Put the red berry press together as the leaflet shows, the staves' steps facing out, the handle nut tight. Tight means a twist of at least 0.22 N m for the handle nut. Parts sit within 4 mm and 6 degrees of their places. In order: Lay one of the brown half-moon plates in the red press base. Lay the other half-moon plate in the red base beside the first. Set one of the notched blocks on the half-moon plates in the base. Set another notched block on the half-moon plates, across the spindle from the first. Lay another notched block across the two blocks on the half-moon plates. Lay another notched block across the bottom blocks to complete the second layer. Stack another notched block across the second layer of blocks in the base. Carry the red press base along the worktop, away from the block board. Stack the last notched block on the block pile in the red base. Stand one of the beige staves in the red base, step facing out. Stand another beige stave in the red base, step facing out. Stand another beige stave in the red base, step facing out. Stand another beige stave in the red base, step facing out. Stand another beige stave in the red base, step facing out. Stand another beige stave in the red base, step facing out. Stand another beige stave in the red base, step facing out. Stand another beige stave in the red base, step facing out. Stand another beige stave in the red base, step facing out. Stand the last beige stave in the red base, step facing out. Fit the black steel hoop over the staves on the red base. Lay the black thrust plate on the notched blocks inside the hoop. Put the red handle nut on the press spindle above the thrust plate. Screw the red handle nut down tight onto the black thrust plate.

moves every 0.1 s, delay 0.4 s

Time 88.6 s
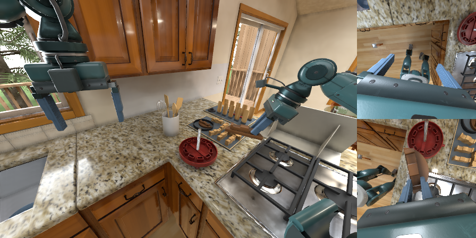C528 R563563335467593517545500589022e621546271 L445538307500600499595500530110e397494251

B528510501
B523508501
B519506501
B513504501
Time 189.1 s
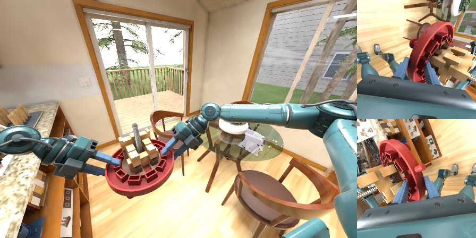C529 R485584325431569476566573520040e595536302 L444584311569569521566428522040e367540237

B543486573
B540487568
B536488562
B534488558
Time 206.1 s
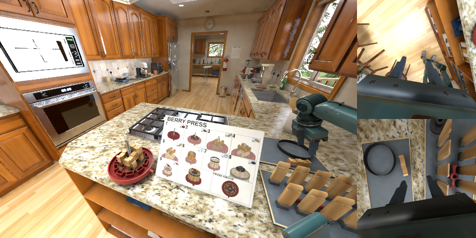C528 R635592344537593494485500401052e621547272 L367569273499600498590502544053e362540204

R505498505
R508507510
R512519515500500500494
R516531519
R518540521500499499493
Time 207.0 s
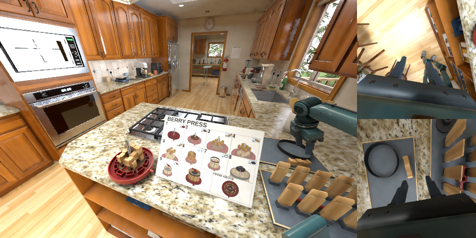C528 R641601351536593494485500401044e618545280 L367569273499600498590502544053e362540204

R502513503
hold
hold
hold
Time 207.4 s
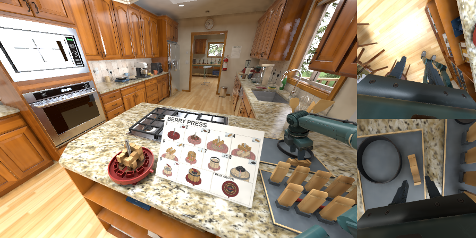C528 R646615356537593494486499401044e614546287 L367569273499600498590502544053e362540204

R500509499500500499500
R500518498
R500520498
R501516499500500500467
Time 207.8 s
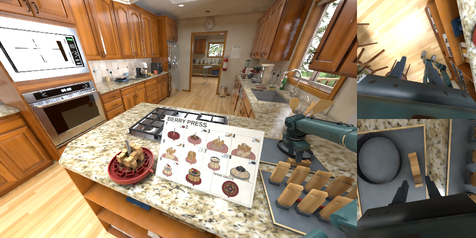C528 R646619357537593494486500401044e613547288 L367569273499600498590502544053e362540204

R500509500
hold
hold
R500500500
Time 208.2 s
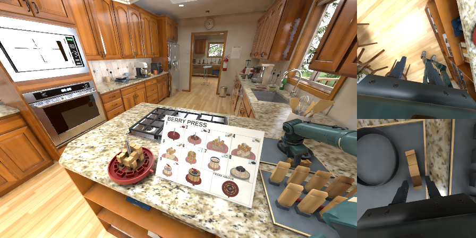C528 R646626356538592494486500401041e612549290 L367569273499600498590502544053e362540204

hold
R500498500
R500490500
R500479500
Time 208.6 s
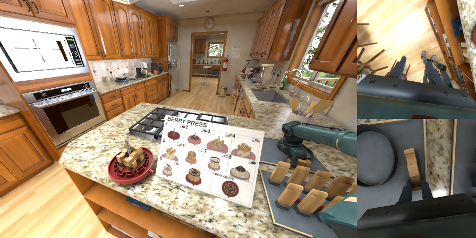C528 R646627356538592494486500401022e612549290 L367569273499600498590502544053e362540204

R498465500
R495453500499500500500
R488446499
R480443497
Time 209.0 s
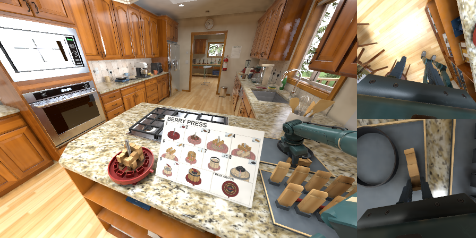C528 R646624356538592494486500401021e612549289 L367569273499600498590502544053e362540204

R472444496
R466447494499499500500e502490495 Le501500500
R459451494499496500500
R455455493500492500500
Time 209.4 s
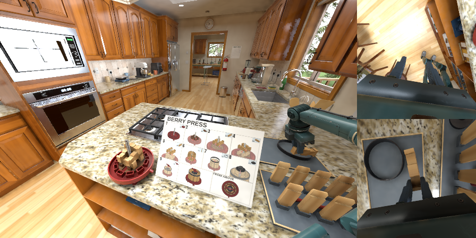C528 R643604356538593494486499401021e615545285 L367569273499600498590502544053e362540204

R451459492500485500500
R449463492499480500500
R446467493499476500500
R443469494499473500500
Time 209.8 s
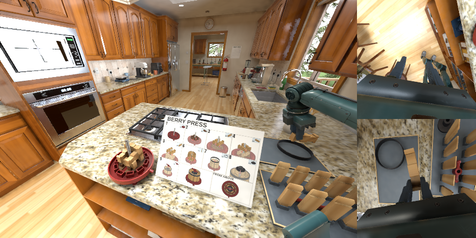C528 R628582354538592496490500400021e617542282 L367569273499600498590502544053e362540204

R441472493500470500500e495488506
R439474493500468500500e494484507
R438477493500467500500
R437481493499466500500
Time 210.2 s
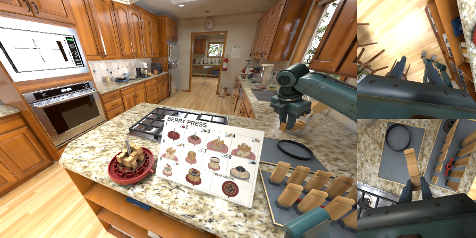C528 R606566351538592508520500402021e616540282 L367569273499600498590502544053e362540204

R434483493499464501500
R433485492499463501500
R433488492500463501500
R432490492500462500500e481482517
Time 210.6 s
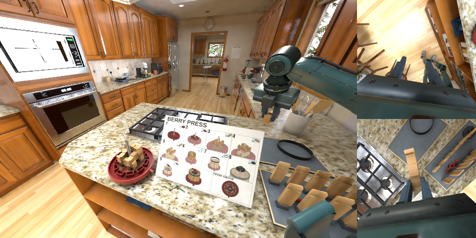C528 R581555349531592524562500421021e614535286 L367569273499600498590502544053e362540204

R432493493499462500500e479481517
R431495492499462500500
R431498492499462501500
R431500492500463501500
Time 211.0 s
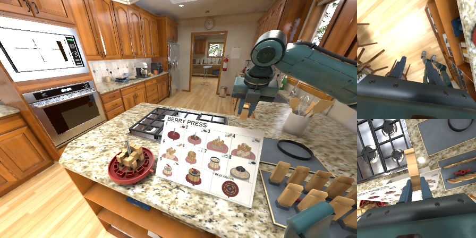C528 R553549345514592536593500464021e608528292 L367569273499600498590502544053e362540204

R431503492500464501500e468490521
R431506492499465501500e464491521
R432509493499467500500
R432513494500468501500
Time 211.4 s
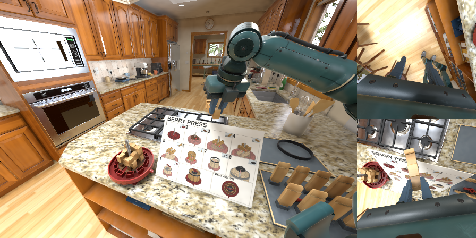C528 R521547342491593537597500524021e595521303 L367569273499600498590502544053e362540204

R434517495500470501500
R435521496500472501500e454506519
R438525497500475500500e454508516
R441530499500479500500e453513514
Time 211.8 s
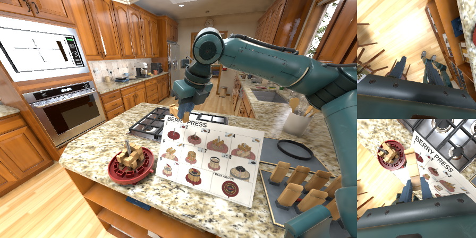C528 R496550339477593529578500562021e583518310 L367569273499600498590502544053e362540204

R443536502500486501500e453517511
R448540505500493501500e455519508
R454546507500497501500e458522506
R459550509e461525504
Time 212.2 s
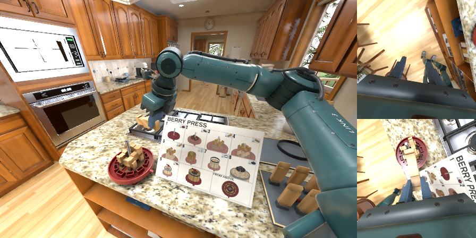C528 R470559337468593518549500587021e564521318 L367569273499600498590502544053e362540204

R467553511e468526502
R474551512e475525500
R483542510
R490532507
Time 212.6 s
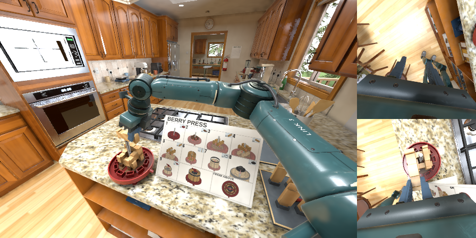C528 R449576340466593514540500592021e545528322 L367569273499600498590502544053e362540204

R495517504
R498507501
R500501501500500500500
hold
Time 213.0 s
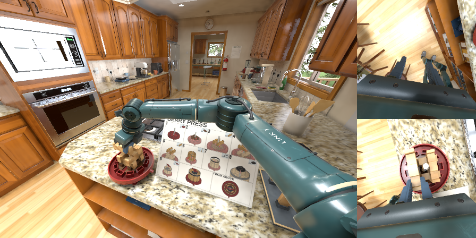C528 R440595344465593514540501592021e534538322 L367569273499600498590502544053e362540204

R500500500
R500501499
R501504499
R503509499499500499500
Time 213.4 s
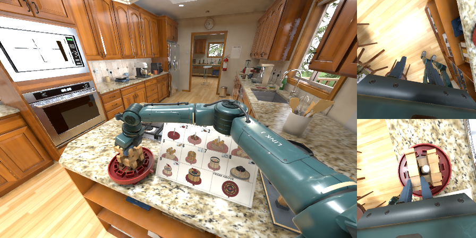C528 R439598345465593514540501592021e532541322 L367569273499600498590502544053e362540204

R502511500
R501511500
R500510500
R500509500
R500506500
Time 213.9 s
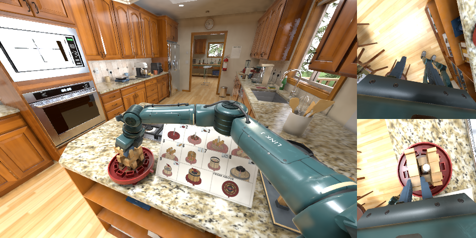C528 R439600344466593514540501592021e532541322 L367569273499600498590502544053e362540204

hold
hold
R500502500499500499510
R500502500499500499508
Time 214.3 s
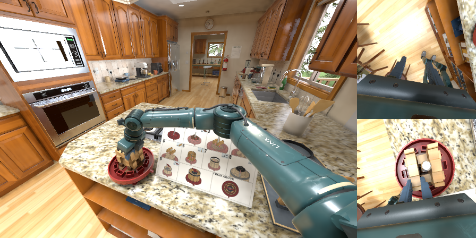C528 R440604344466593514540501592021e532544322 L367569273499600498590502544053e362540204

hold
hold
R500496500
R500488500
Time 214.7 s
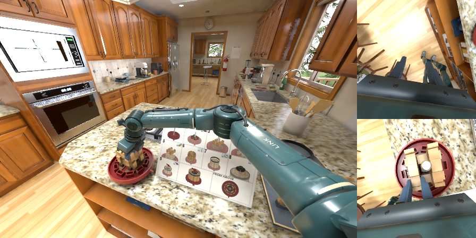C528 R440605344466593513540502592029e532544322 L367569273499600498590502544053e362540204

R503483499
R508483498
R519485496500499499500
R533487492499497497500e531486503
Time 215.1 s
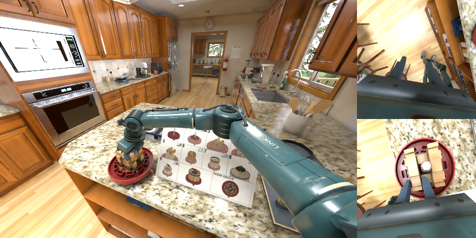C528 R440604344466593513540502592029e532544322 L367569273499600498590502544053e362540204

R547488489498494495500
R555489487498492494500
R560491487497490492500
R562492486497489491500
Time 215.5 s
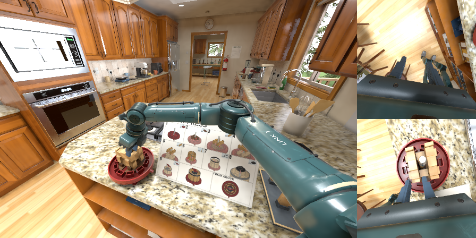C528 R445597343467594513539501592029e536541323 L367569273499600498590502544053e362540204

R563493486497488490500e545493492
R562494486498487490500e543491489
R563495486498487490500
R563497486498488490500
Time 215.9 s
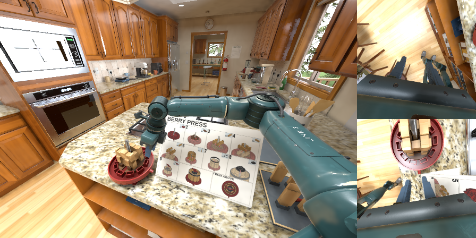C528 R472592337476597506525501597029e560536322 L367569273499600498590502544053e362540204

R562498487499489490500
R562499487500490491500
R558500488500492493500e541502475
R553503489499494495500e539504473
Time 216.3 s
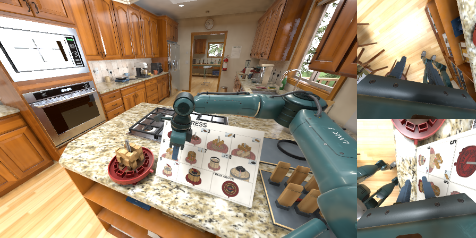C528 R495589332487599501510500600029e574534318 L367569273499600498590502544053e362540204

R541505492e530507477
R527508495e520505483
R513507497e510503491
hold
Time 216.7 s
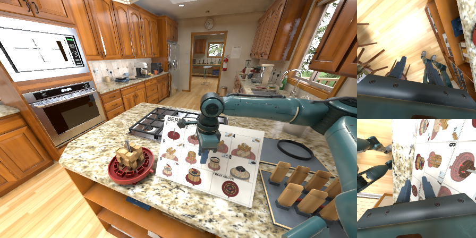C528 R520589327498600501497499600029e592535309 L367569273499600498590502544053e362540204

R501501500
hold
hold
hold
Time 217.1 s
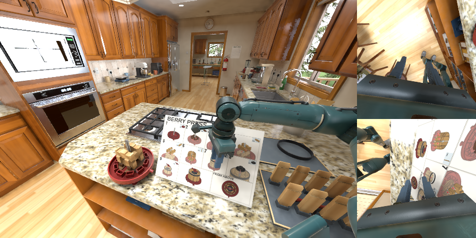C528 R530591325500600500495500600029e602537301 L367569273499600498590502544053e362540204

hold
B501503497
B504508492
B507513485
B510518480
B512523474
B514527470
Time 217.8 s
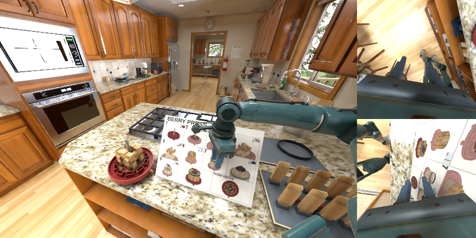C528 R530592325500600500495500600029e602537301 L367569273499600498590502544053e362540204

B516531466
B518533463
B519535460
B520536460
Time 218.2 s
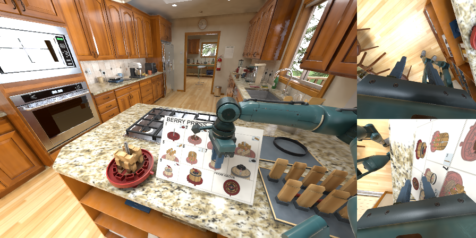C528 R530592325500600500495500600029e602537301 L367569273499600498590502544053e362540204

B520536460
B520536459
B518535460
B517533463
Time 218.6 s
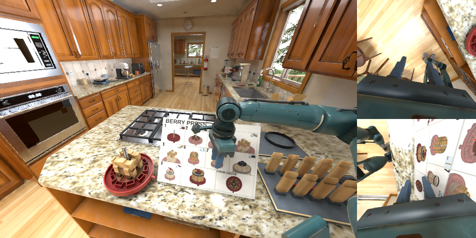C528 R530592325500600500495500600029e601537300 L367569273499600498590502544053e360540207

B516530466
B515526470
B512522475
B509518481
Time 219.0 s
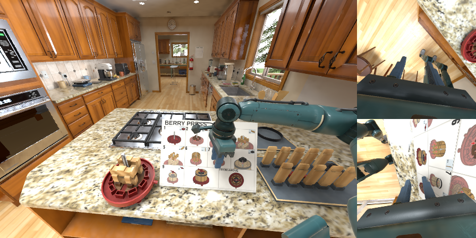C528 R530592325500600500495500600029e602537300 L367569273499600498590502544053e360540206

B506513486
B504507491
hold
hold
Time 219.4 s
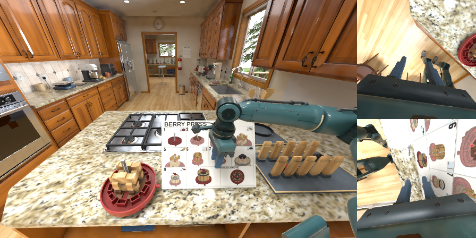C528 R530592325500600500495500600029e603537301 L368569273499600497590502544053e362540204

hold
hold
hold
hold
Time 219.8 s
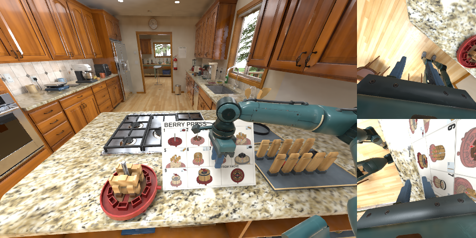C528 R530592325500600500495500600029e602537301 L367569273499600498590502544053e362540204

hold
R507495501
R517491503
R532490507
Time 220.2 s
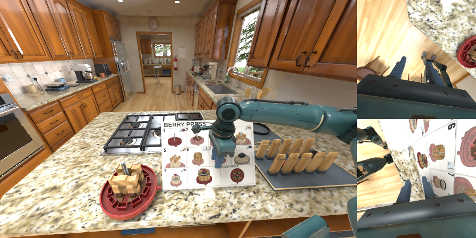C528 R530592325500600500495500600029e602537301 L367569273499600498590502544053e362540204

R545492509
R554494511
R559496512
R560499513500499500500
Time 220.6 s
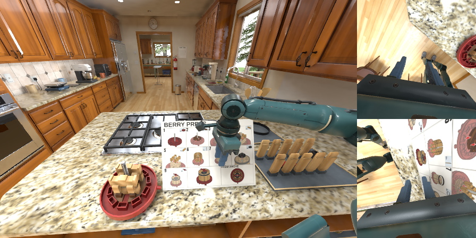C528 R535589326500600500495500600029e605537299 L367569273499600498590502544053e362540204

R560500513
R560502513
R561503513
R560505513501500500500
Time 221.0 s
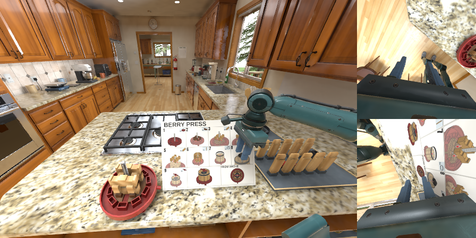C528 R559587331500600500495500600029e615542285 L367569273499600498590502544053e362540204

R559506513
R556508512
R547510511
R533511508
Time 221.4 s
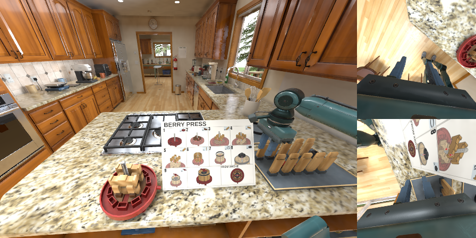C528 R585587336500600500494500600029e621546272 L367569273499600498590502544053e362540204

R520510505e500504500 Le499500500
R508506503
hold
R500501500
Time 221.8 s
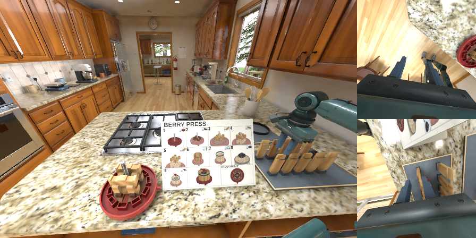C528 R607591340499600500494500600029e623547267 L367569273499600498590502544053e362540204

hold
R500501500
R499507502
R499514503
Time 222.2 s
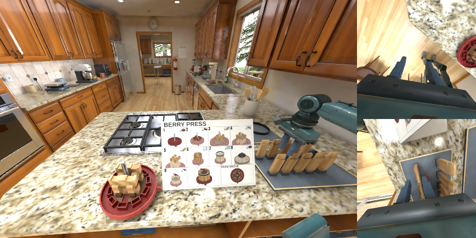C528 R610593341500600500494500600029e623548267 L367569273499600498590502544053e362540204

R500519502500501499500
R500519501
R500517501
R500513501500500500471
R500507500
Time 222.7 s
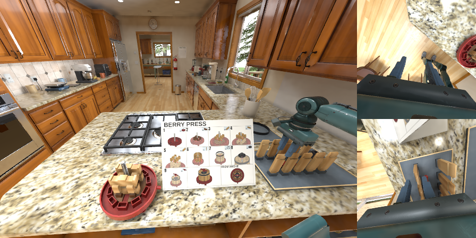C528 R610596342500600500494500600029e623548268 L367569273499600498590502544053e362540204

hold
hold
R500500500
hold
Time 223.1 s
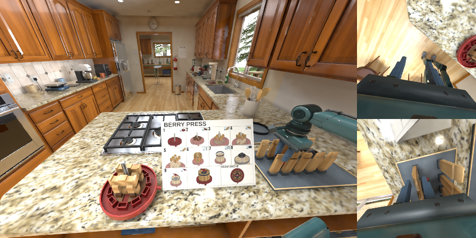C528 R610603342501600500495500600026e623548268 L367569273499600498590502544053e362540204

R500499500
R500491500
R499482500
R499477500
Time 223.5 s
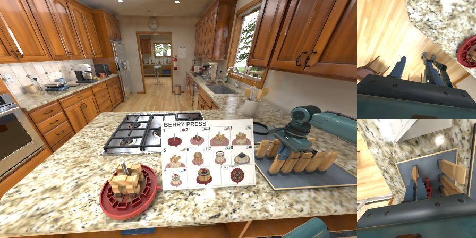C528 R610604342501600500495500600006e623548268 L367569273499600498590502544053e362540204

R497477499
R488480495
R475483490
R461486485499503500500
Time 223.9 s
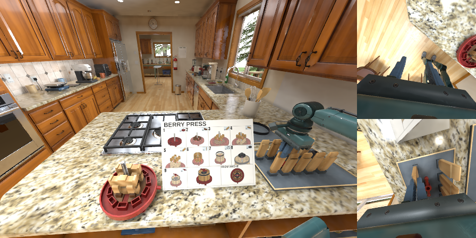C528 R610598342501600500495500600006e623547268 L367569273499600498590502544053e362540204

R449488481499507500500
R442491478499509500500
R441492477499510501500
R439494477499511501500
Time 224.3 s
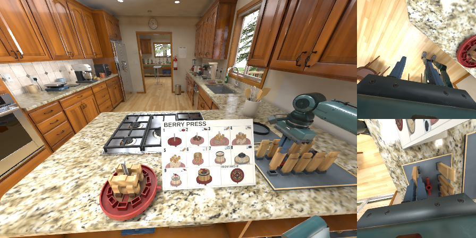C528 R603591339501600500496500600006e623547267 L367569273499600498590502544053e362540204

R439495478499513500500
R439496478499514500500
R438496478499514501500e484487533 Le501500500
R439497479500515501500e478483537
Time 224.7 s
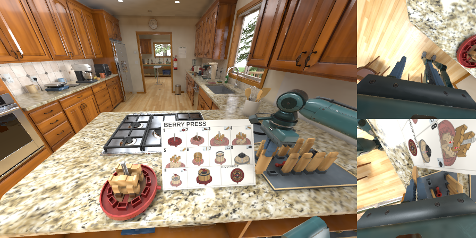C528 R579587330501600500509500600006e622546270 L367569273499600498590502544053e362540204

R438497480500516500500e474480541
R439498480499516500500
R438499480499516500500
R438499481500516501500
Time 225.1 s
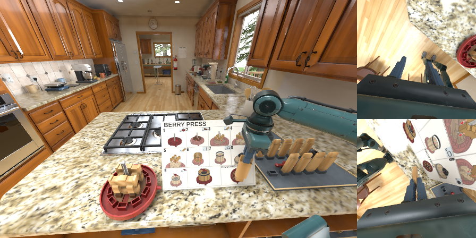C528 R553585321501600500529500596006e617543281 L367569273499600498590502544053e362540204

R437499482500517501500e444480540
R436499482500517501500e439478535
R437500483500517501500
R437500484500516501500
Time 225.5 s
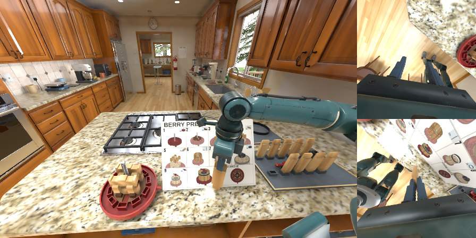C528 R523584312501600500552500585006e598533304 L367569273499600498590502544053e362540204

R436500485500516501500
R435501486500516501500e431489510
R435501487500515501500e432490503
R435501488500514501500e433493497
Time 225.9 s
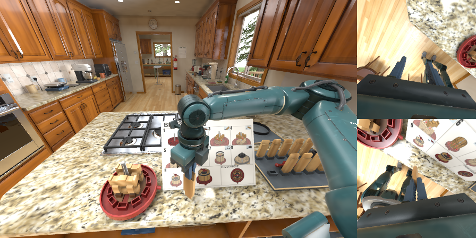C528 R500584305501600499569500572006e578526315 L367569273499600498590502544053e362540204

R435502490500514501500
R434502493500513501500
R434503496500512501500
R434504500501511501500
